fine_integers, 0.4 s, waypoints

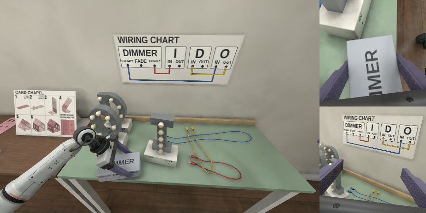R 341 -367 414, 86 51 -7, 51 -86 -7, 128. L 455 163 43, 9 -49 -87, -98 -18 0, 95. Base. Head 2 34. Camera 159 4 588, 83 3 -56, 3 -100 0
34108,-36737,41426,-19843,-4715,-18118,12800,45521,16335,4279,21113,-17664,5597,9511,0,0,0,342,5946

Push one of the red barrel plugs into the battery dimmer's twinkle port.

34055,-36812,41422,-19833,-4708,-18125,12800,45236,15762,4270,21290,-17467,5782,8492,6,-5,-1,340,5952
